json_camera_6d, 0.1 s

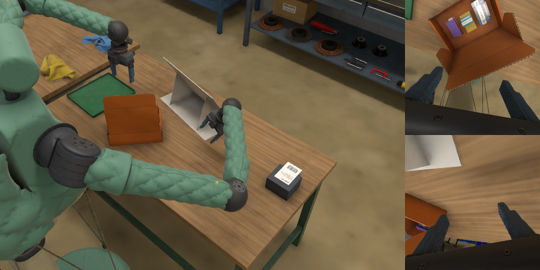R 24 -7 1909, -51 56 65, 55 80 -25, 80. L -353 -260 1760, -2 79 61, 83 35 -43, 93. Base. Camera 2251, 1 -70 -71
{"right": {"position": [0.024, -0.007, 1.909], "rotation": [0.658, -0.235, 0.715, 0.552, 0.796, -0.247], "gripper": 0.080}, "left": {"position": [-0.353, -0.260, 1.760], "rotation": [0.552, -0.499, 0.668, 0.833, 0.351, -0.427], "gripper": 0.093}, "base": [0.000, 0.000, 0.000]}

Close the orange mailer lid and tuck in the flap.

{"right": {"position": [0.024, -0.006, 1.910], "rotation": [0.659, -0.235, 0.715, 0.553, 0.796, -0.248], "gripper": 0.080}, "left": {"position": [-0.345, -0.243, 1.741], "rotation": [0.678, -0.446, 0.584, 0.735, 0.431, -0.524], "gripper": 0.096}, "base": [0.000, 0.000, 0.000]}
